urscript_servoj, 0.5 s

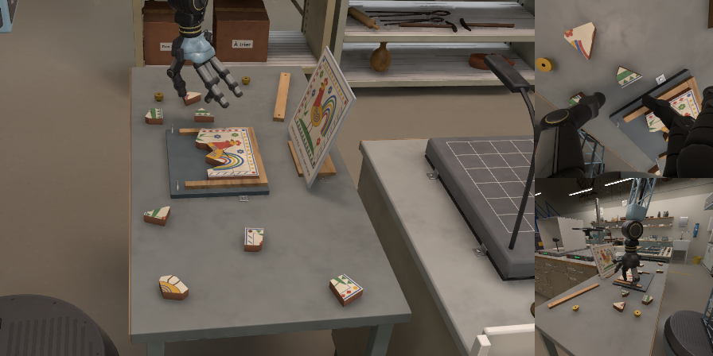R joints -45 72 -6 95 0 13 83, 562 400 95, 7 -6 -100, 77 -63 9, 63, tips 0 -44 176, 30 125 157, 0 42 178, -30 116 165. Torso joints 854. Base. Camera 351 -1277 1013, 21 79 -58, 98 -21 7
servoj([-0.7885, 1.2565, -0.0967, 1.6535, 0.0014, 0.2226, 1.4473])
rq_move(150)
set_thumb([0.000, -0.044, 0.176])
set_index([0.030, 0.125, 0.157])
set_middle([0.000, 0.042, 0.178])
set_ring([-0.030, 0.116, 0.165])
set_torso([0.854])
set_base([0.000, 0.000, 0.0000])

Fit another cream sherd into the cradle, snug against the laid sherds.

servoj([-0.8829, 1.3589, -0.0967, 1.3853, 0.1292, 0.4090, 1.6785])
rq_move(149)
set_index([0.030, 0.124, 0.157])
set_ring([-0.030, 0.122, 0.159])
set_base([0.000, 0.000, 0.0001])
